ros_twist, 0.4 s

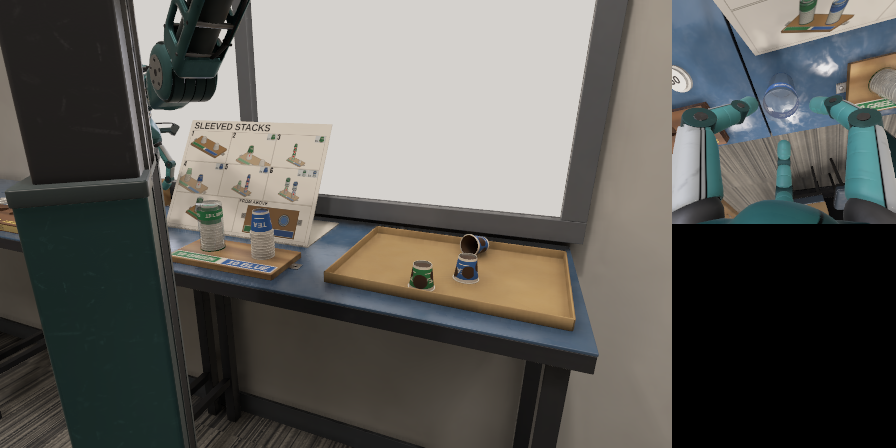R -126 553 135, 0 -1 -100, 9 -100 1, 69, tips 0 -43 152, 37 21 152, -37 21 152. Base. Camera -27 -532 356, 31 90 -31, 94 -33 -1

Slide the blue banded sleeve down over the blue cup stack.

twist: {linear: {x: -0.005, y: 0.008, z: -0.013}, angular: {x: -0.01, y: 0.00, z: 0.03}}
gripper: {position: 0.070}
thumb: {thumb_x: 0.000, thumb_y: 0.000, thumb_z: 0.000}
index: {index_x: 0.000, index_y: 0.000, index_z: 0.000}
middle: {middle_x: 0.000, middle_y: 0.000, middle_z: 0.000}
cmd_vel: {linear: {x: 0.000, y: 0.000}, angular: {z: 0.000}}
